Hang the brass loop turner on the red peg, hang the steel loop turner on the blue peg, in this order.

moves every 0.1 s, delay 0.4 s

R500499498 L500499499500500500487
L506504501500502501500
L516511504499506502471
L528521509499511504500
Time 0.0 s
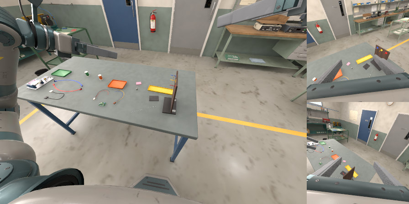C548 R559516344464538585591495540128e646547288 L447548366555548568579496439128e355577304

L538529514498515505479
L545535517498517506500
L549538517498519507481
L550540517498519508500
L550540517498520508485
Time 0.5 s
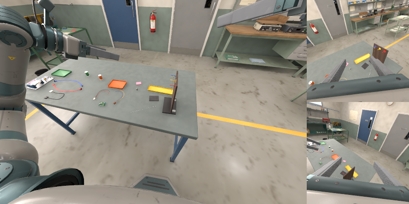C548 R559516344464538585591495540128e646547288 L453553368558551563574498433080e358580307

L550540517498520508500
L550540518497520507489
L549540518497519507500
L549540518498519507491
R500499499 L548540517498520507500
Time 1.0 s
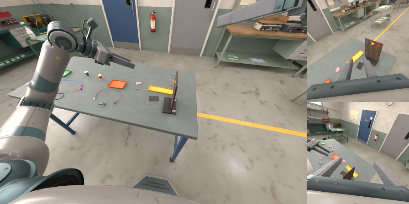C548 R559516344464538585591495540128e646547288 L473569376568559544553502415039e372588318

L548540517498520507490
L548540518498520508500
L547540518498519508500
L545537515498516507500
L542533511499512505500
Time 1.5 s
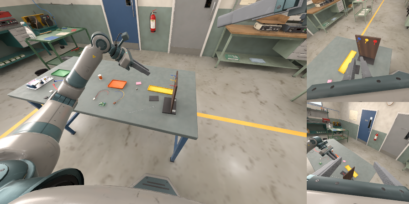C548 R559516344464538585591495540128e645547288 L492585383570567523529502404019e390593330

R499499498 L535525507500508503500
L527518503
L516511501
L508505499
L502501499
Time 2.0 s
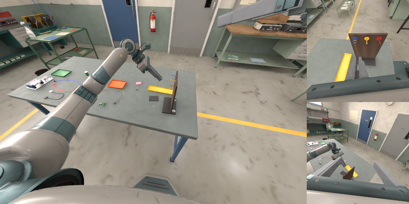C548 R559516344464538585591495540128e645547288 L513603391566575501502500400008e411593339

L500499499500500500500
hold
hold
L508503499e511504501
L517507499
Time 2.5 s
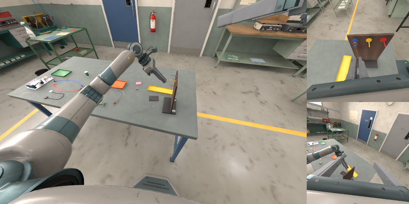C548 R559516344464538585591495540128e645547288 L519607392566575500499500400008e418594340

L523509499
L524507499
L522504499
L518501499
L512500499
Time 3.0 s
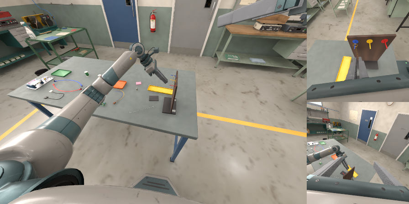C548 R559516344464538585591495540128e645547288 L522608392565576499499500400008e421594341

L506499499
hold
hold
L500499499500500500497
hold
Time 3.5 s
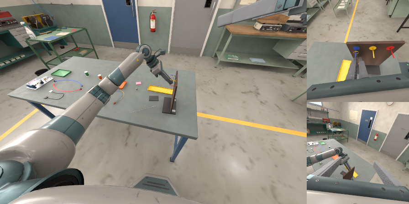C548 R559516344464538585591495540128e645547288 L530610392565576499499500400008e427594341

hold
hold
hold
hold
hold
